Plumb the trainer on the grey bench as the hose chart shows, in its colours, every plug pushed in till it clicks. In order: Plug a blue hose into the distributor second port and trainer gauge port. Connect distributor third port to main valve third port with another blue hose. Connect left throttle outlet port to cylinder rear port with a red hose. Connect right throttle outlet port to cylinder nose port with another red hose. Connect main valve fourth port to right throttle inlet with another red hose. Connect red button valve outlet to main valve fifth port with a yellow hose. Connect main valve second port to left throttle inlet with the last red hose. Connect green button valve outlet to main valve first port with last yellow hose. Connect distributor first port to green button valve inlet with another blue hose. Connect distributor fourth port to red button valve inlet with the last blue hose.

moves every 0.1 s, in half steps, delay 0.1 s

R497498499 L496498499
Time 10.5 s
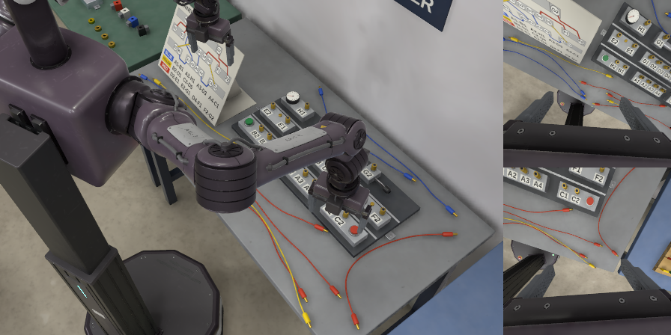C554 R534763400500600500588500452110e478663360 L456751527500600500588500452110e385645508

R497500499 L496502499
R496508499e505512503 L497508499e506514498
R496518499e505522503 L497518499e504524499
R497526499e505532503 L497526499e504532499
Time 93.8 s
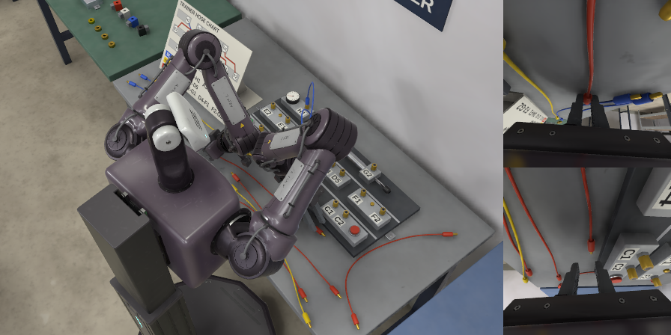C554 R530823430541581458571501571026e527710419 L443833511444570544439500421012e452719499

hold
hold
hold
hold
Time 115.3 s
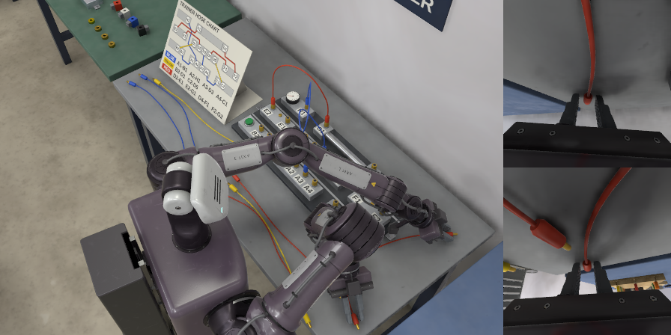C554 R550833365517571432597500525014e535723368 L624833428571571500500500600022e507755447

hold
hold
hold
R496488501504500501500 L491472505497496499500
R495476504507500502500 L485450511493492498500
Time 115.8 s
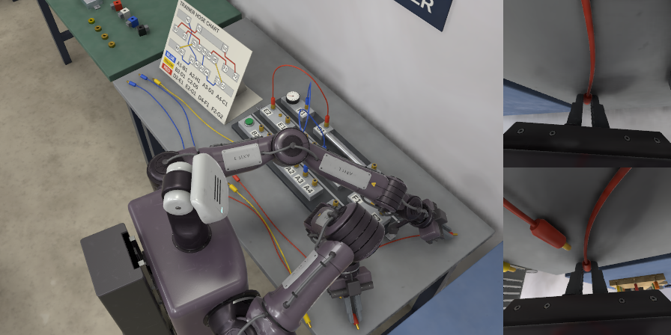C554 R550833365517571432597500525012e535723368 L623833428570571500500500600012e507755447

R493474504511500503500 L482446516486484496500
R490480503514500504500e506470467 L483458518477478495500
R490482503516500505500e508468460 L485462519475476493500
R491482505518500505500e509472455 L484464522475474493500
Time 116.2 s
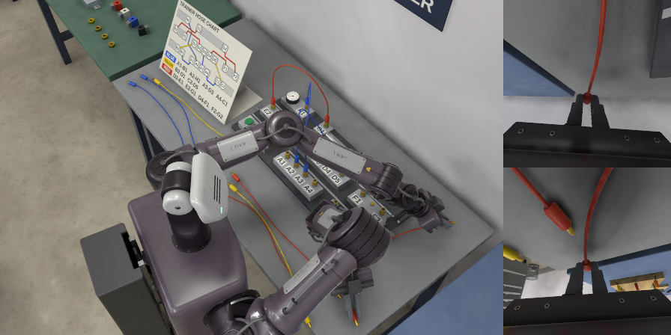C554 R549829366516577438597500525012e536717362 L621824431572569501489511599012e503749455

R491482505518500505500 L481466521473474494500
R489480506518500505500 L481466521473474494500
R488480508518500505500 L482466523475474493500
R488482508516500505500 L482468523475474493500
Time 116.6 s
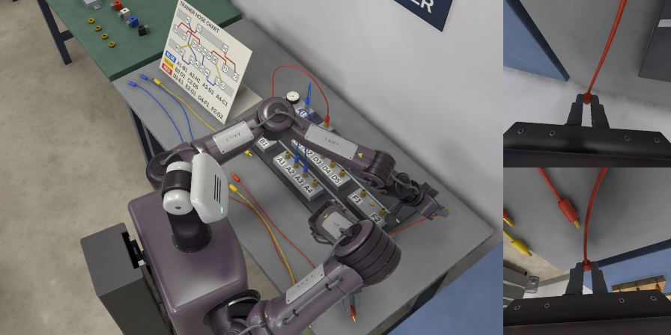C554 R547824367513586450597500525012e538710351 L617815437576565502469534589012e499748464

R486482509517500507500 L483470525475474493500
R486480509518500505500 L481472525473474494500
R487480511518500505500 L480472523473474494500
R485482513518500505500 L480472523475474493500
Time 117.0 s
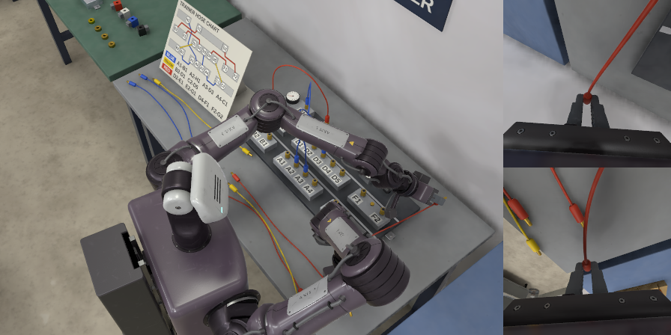C554 R545820370509592463597500525012e539707340 L613809442578562505454552572012e493748472

R486482515518500505500 L482474523475474493500
R486480515516500505500 L480476523475474493500
R487480517516500505500 L480478523473474494500
R487482519518500505500 L481478525473474494500
